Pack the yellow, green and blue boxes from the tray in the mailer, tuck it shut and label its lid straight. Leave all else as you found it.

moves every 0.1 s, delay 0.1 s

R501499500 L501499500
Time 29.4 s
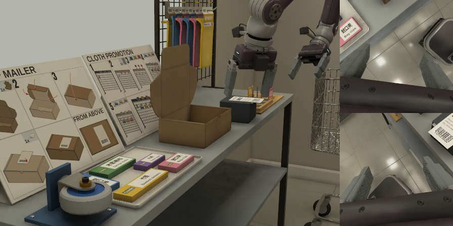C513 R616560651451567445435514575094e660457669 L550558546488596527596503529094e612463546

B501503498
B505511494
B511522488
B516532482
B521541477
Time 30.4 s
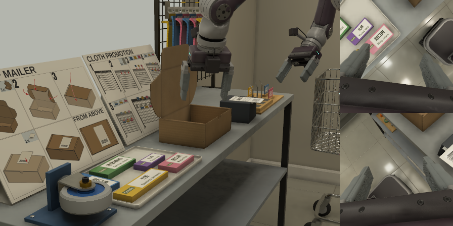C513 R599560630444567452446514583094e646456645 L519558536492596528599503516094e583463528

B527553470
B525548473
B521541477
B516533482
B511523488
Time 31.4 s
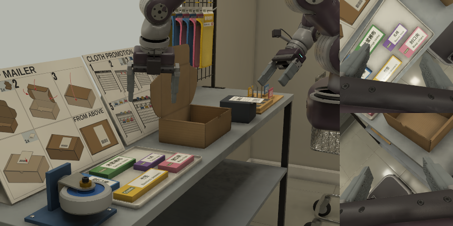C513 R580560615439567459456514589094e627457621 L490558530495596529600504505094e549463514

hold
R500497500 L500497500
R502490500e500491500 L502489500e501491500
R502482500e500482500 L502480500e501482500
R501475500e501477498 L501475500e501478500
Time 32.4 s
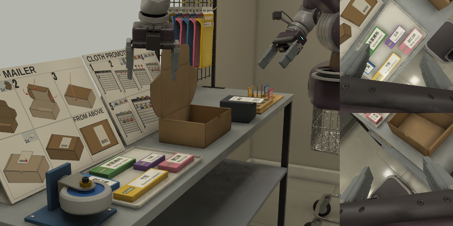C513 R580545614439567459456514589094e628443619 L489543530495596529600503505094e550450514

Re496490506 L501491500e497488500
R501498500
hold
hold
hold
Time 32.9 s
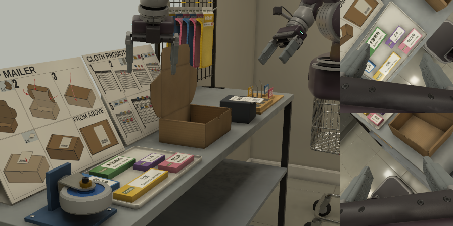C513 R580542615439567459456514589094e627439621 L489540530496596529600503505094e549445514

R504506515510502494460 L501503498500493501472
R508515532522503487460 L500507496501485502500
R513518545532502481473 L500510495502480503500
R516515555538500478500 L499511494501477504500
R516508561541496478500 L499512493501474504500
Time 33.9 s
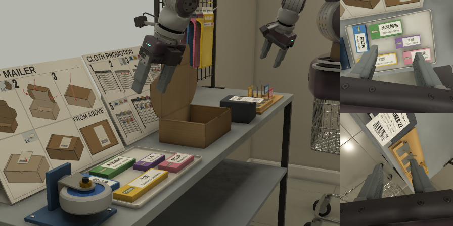C513 R588547661480584550430452554050e623437613 L488552524466592517568511573066e551444514

R480478538537471490500 L500514491501471504500
R474477531535468491500 L500514491501471504500
R470477522533465492500 L500514490501471505500
R469480513530463493500 L502514491501471505500
R468483504526461494500 L502514491502472505500
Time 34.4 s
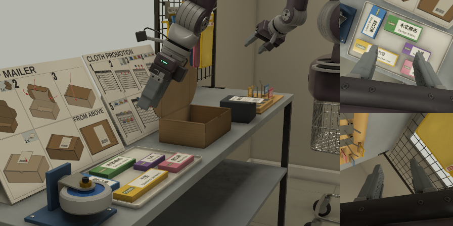C513 R574536678453547575414457473050e617443620 L487561519454589497518513597066e551450518

R468486495523459494500 L501515491502472504500
R471490487520457493500 L501515491501471504500
R475495480517455493500 L501515491501471505500
R482499475515454492500 L502514492502471505500
R489503472513454491500 L503514491502471505500
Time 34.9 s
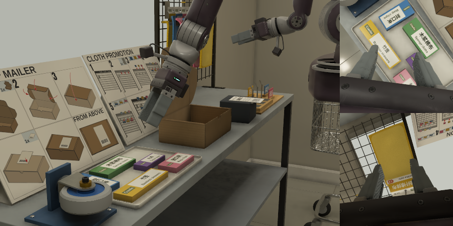C513 R558531673412533535459489409050e621448631 L488569514455586474464510593066e548458523

R497507469510454489500 L503515491501471504500
R504510469508454487500 L503515491501472504500
R513513471507454486500 L502514492501474504500
R521515474505456485500 L503513493501476504500
R523513479504462485500 L503511494501479503500
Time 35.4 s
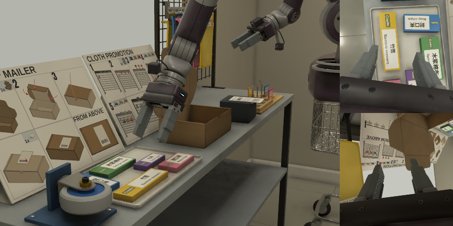C513 R560536658421552468541506409050e622449641 L489577509468583455421503562066e541467528

R521510485503469487500 L503508495501484503500
R513506491502482492500 L502505496501491502500
hold
hold
R501499500500499500500 L501498500500500500500
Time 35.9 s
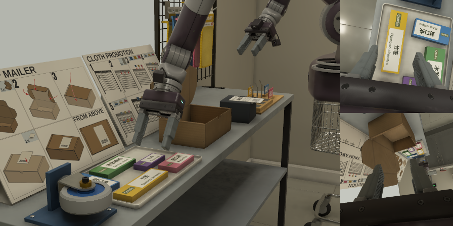C513 R566540652446564446571500429050e618451644 L490581507475583450410500545066e538472529

R501499500
hold
hold
hold
R501499498 L501499498
R501498498
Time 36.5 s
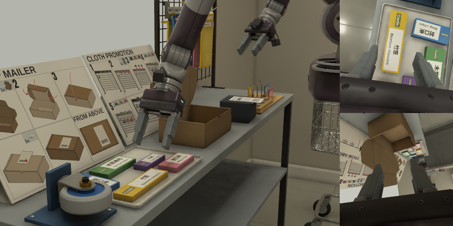C513 R566539652446564445571500430050e617451645 L490581508475583450410500544066e538472529

hold
R501499499 L501499499
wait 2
L497507491
L493516483
L491523478
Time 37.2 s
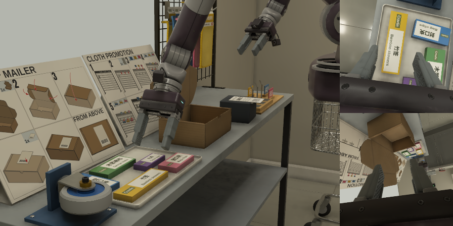C513 R566539652446564445571500430050e618451644 L489582506475583450410500544066e537473528

L490525477
L493523482
L496519488
L498517493
L499516496
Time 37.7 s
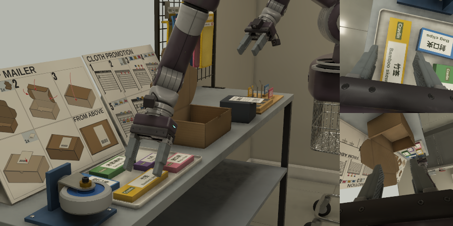C513 R566539652446564445571500430050e618451644 L485594496476583450410500544066e531484522

Re499499500 L500510498e501512499
hold
hold
L501499500500500500475
hold
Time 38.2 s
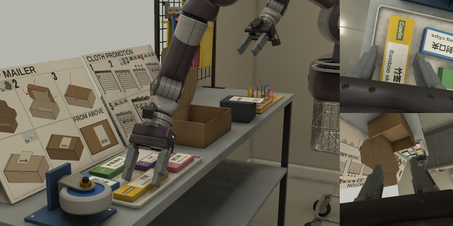C513 R566539652446564445571500430050e618451644 L485599495475583450410500544066e531489521

hold
hold
hold
L500500500500500500493
L500500500500500500504
hold
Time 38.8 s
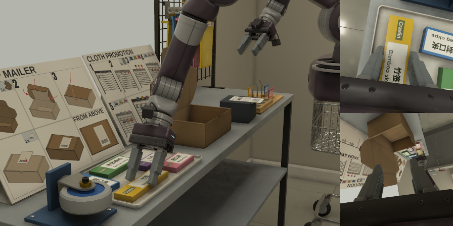C513 R566539652446564445571500430050e617451644 L485599495476583450410501544047e531489522

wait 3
L501486501
L503473505
L509471522
L515476541500500500500
L518480552
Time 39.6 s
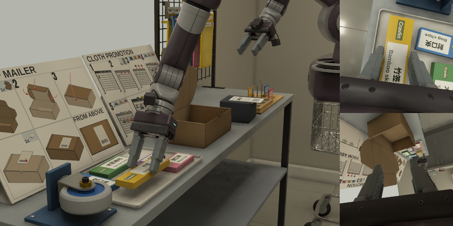C513 R566539652446564445571500430050e618451644 L486591500475583450411500545047e534481524

L520483556
L520484557
L520485557
L521486557
L521487558
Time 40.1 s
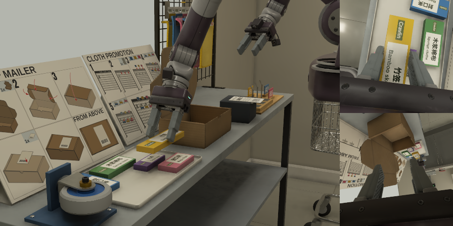C513 R566539652446564445571500430050e617451644 L495581529475582449411500545047e542474543

L521488558
L521490558501500499500
L520492558
L521493558
L521494559
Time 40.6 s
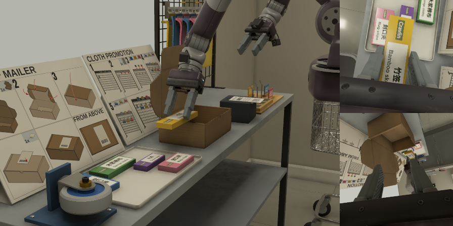C513 R566539652446564445571500430050e618451644 L506575561475582449411500545047e552474560

L521496559
L521498558
L520500556
L516501546
L512502534
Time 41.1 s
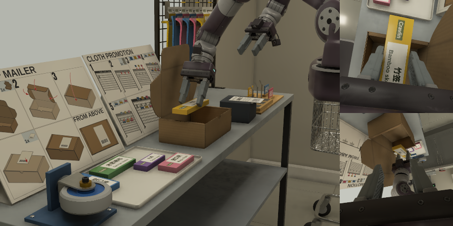C513 R566539652446564445571500430050e618451644 L516574593475582449411501545047e560484576

L507501518502500500500
hold
hold
hold
L501511499499499500500
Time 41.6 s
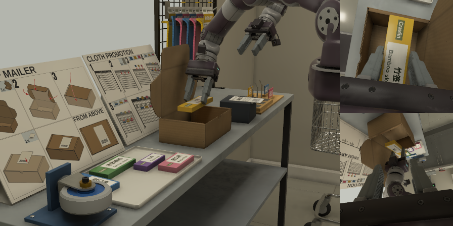C513 R566539652446564445571500430050e617451644 L519575602475583450411500545047e563489580

L502524499
L501533498
L501536498
L501534498
L501529499
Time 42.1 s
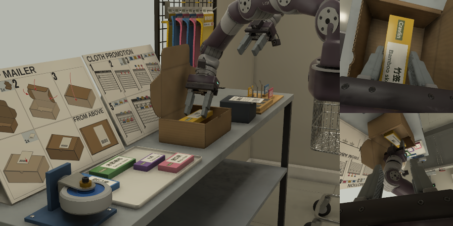C513 R566539652446564445571500430050e618451644 L520588602476582449410501544047e562500582

L500522499
L500514499501500500517
L500507499
hold
hold
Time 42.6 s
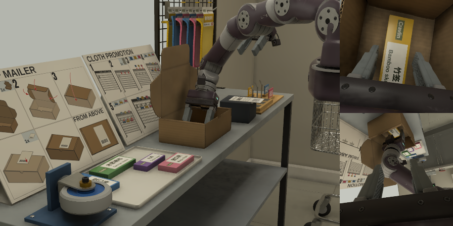C513 R566539652446564445571500430050e618451644 L520599602476583449410500544064e561510583

hold
hold
L501485499
L501470498500500500511
L500457496
L498453490
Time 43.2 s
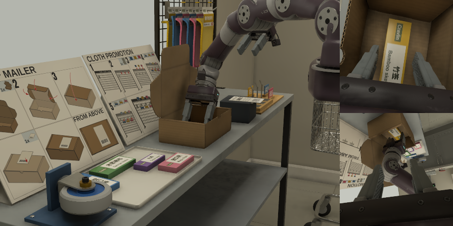C513 R566539652446564445572500430050e617451644 L520593602476583450410500544072e561504583

L492464470499500500500
L486479450498500501500
L482487440
L480489438498500500500
L479489439
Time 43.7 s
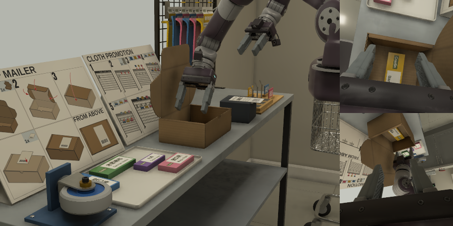C513 R566539652446564445572500430050e617451644 L514577584474582449410500544075e558482573

L477488440498499501500
L472489441
L467492443498500501500
L462496448497500501500
L456500454
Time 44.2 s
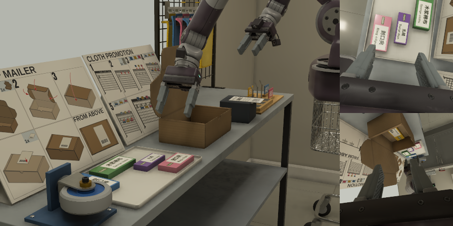C513 R566539652446564445572500430050e617451645 L500572553474581447410500544075e549472555

L450507464498500502500
L448512474498501502500
L456513485
L468511493
L483506497499500502500
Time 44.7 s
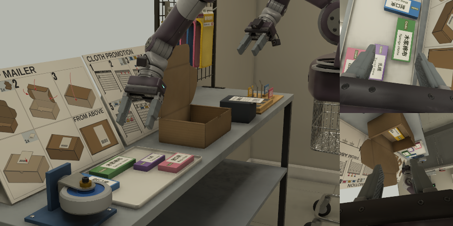C513 R566539652446564445571500430050e618451644 L476577536474579445410501544075e535482546

hold
hold
L500499500
L499501498
L495508491
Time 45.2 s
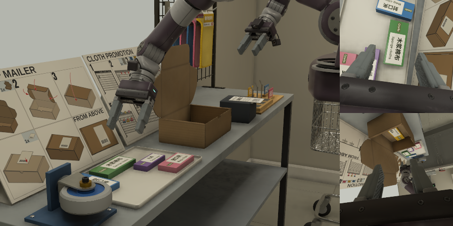C513 R566539652446564445571500430050e618451644 L471579535473579444410500544075e533486546

L491516483
L488523477501501500500
L487526476
L490524481
L494520487
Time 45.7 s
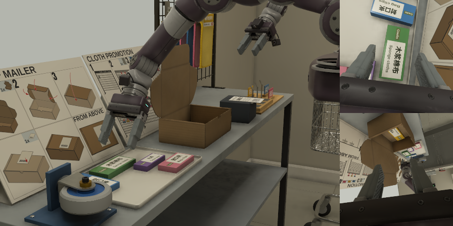C513 R566539652446564445571500430050e618451644 L466588527473579445410500544075e529495541

L497517493
L498516495
L499510497
hold
hold
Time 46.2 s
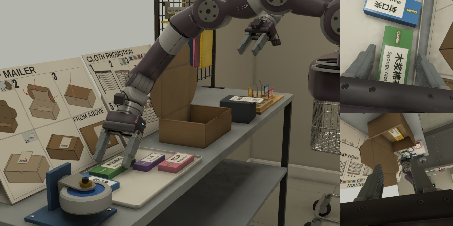C513 R566539652446564445571500430050e618451644 L464598523473579445410500545075e527503539

L502499500500501501473
hold
L501499499500500500500
L500499499
hold
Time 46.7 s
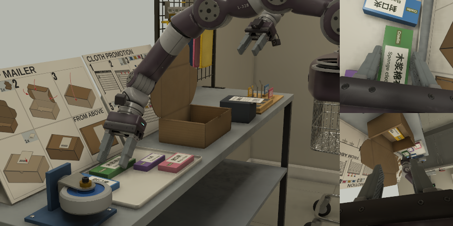C513 R566539652446564445571500430050e618451644 L464598523472579445411500545054e527503539

hold
L502485500
L507473502
L522470512
L539475522
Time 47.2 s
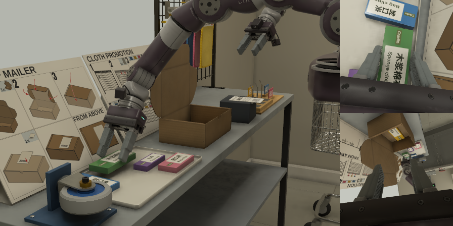C513 R566539652446564445572500430050e618451644 L465592523471579445411499546054e528497539

L546478531
L547481536500499499500
L545482540
L542483544
L539485547
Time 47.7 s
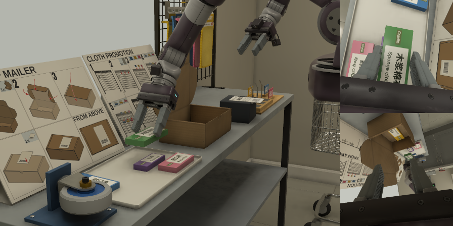C513 R566539652446564445572500430050e618451644 L487581541471578445411499546054e541481550

L536486550
L534488552
L531490554
L528492555501499499500
L527495556
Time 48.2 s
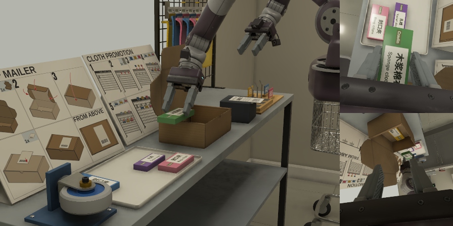C513 R566539652446564445571500430050e617451644 L505574568471578445411499545054e554478565

L526497557
L525499555
L521501546
L515502534
L508502517
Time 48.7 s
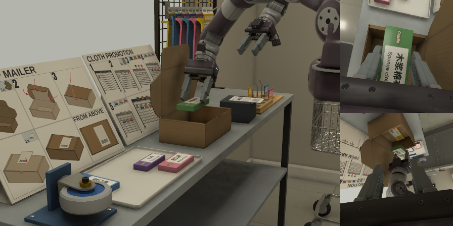C513 R566539652446564445571500430050e617451644 L518573597472578444410500544054e563489580

L503500505
hold
hold
L500510498
L499522497
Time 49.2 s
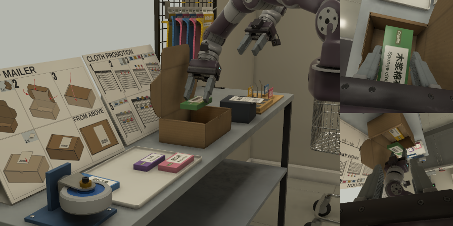C513 R566539652446564445571500430050e617451644 L520573602472579445410500545054e564492582

L499529498
L500532499500500500500
L501530499
L501526499
L500519499
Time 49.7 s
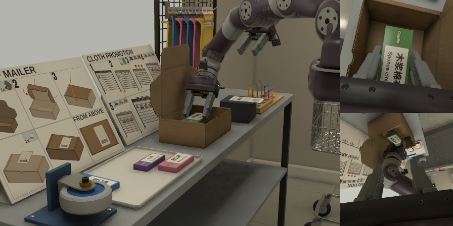C513 R566539652446564445571500430050e618451644 L520588602473578444410500544054e563505583

L500513498501500500517
hold
L501501499
hold
hold
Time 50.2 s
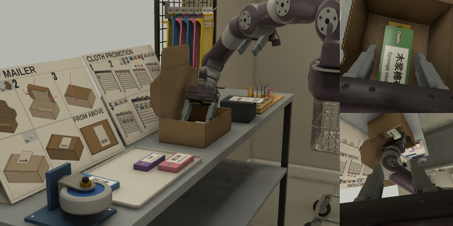C513 R566539652446564445571500430050e617451644 L520595602473579445410500544071e563510584

hold
L500485498
L499470497501501500500
L495462489503505498500
L489463477505510496500
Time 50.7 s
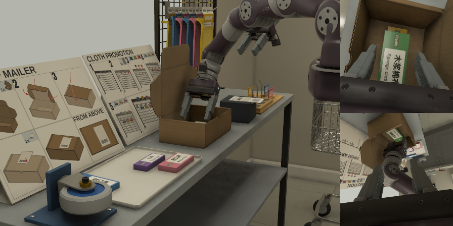C513 R566539652446564445572500430050e617451644 L519587601472580446411500546071e563504583

L481474461508516494500
L476487448510521492500
L475494443509524492500
L475496442507525492500
L475498442505524493500
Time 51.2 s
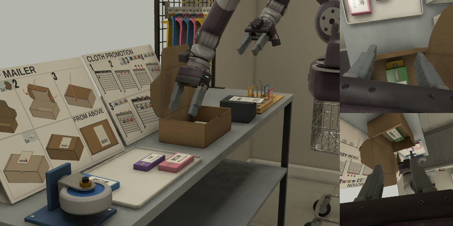C513 R566539652446564445572500430050e617451644 L508578577468590471433500574071e557474564

L474499442503524495500
L474500442501524497500
L474501441500524498500
L473502441500524500500
L472502441499524502500
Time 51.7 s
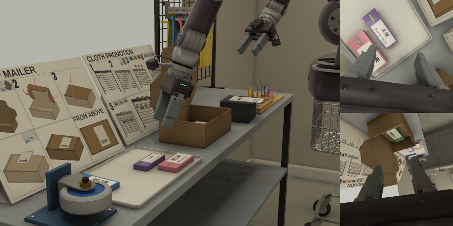C513 R566539652446564445572500430050e617451645 L494578547467594491473500596071e547465540

L472502441499524505500
L472502441499524507500
L471501441500524509500
L471501441501524510500
L471500442502523512500
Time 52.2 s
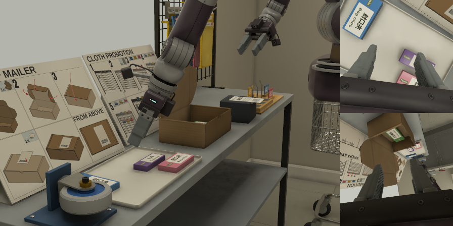C513 R566539652446564445572500430050e617451645 L479580516457590510520499598071e541468514

L472499445503522513500
L478498455504518512500
L484498467504513510500
L491498481502507506500
hold
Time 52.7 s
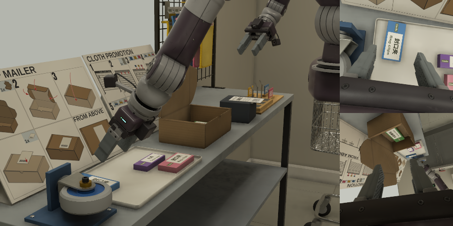C513 R566539652446564445571500430050e617451645 L468580493448579532551499586071e538479491

hold
hold
hold
hold
L492507505
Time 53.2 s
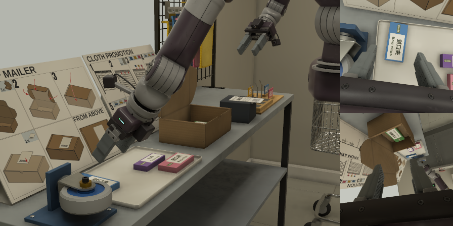C513 R566539652446564445571500430050e617451645 L468580492447579532552500586071e538480489

L484516511
L479524514
L478526515
L483523512
L490519507
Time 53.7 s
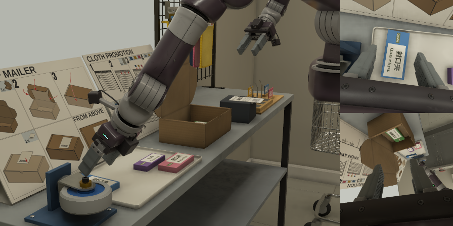C513 R566539652446564445571500430050e617451644 L458591498448579532552499585071e531490492

L494517504
L497516503499499501500
L499510501
L500503500
hold
